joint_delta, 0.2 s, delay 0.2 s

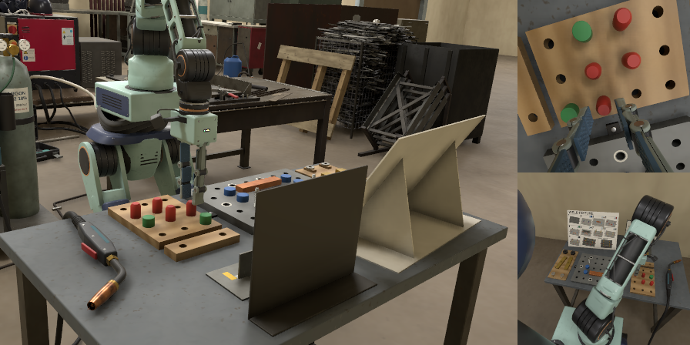R joints 31 41 13 106 -15 35 -98, 480 -168 74, 0 0 -100, -100 1 0, 36. Torso joints 376. Base. Camera 1393 -827 488, -69 65 -31, 67 74 7

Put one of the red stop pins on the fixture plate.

R493526492499491474508500 B500500500
